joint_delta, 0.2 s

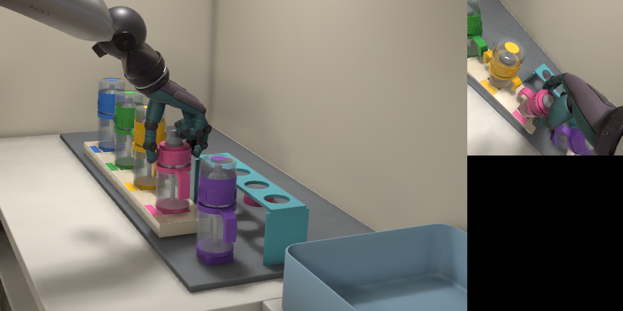R joints 74 38 63 100 -21 32 -26, 544 -166 939, -1 -1 -100, 97 26 -1, 69, tips 15 5 124, 24 88 126, 6 89 125, -10 40 66, -22 39 59. Torso joints 598. Base. Camera 102 -1340 1315, 41 87 -29, 91 -41 4

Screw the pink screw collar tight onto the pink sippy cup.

R509668609372478730203499t500500500i500500500r500500500l500500500 B500500500
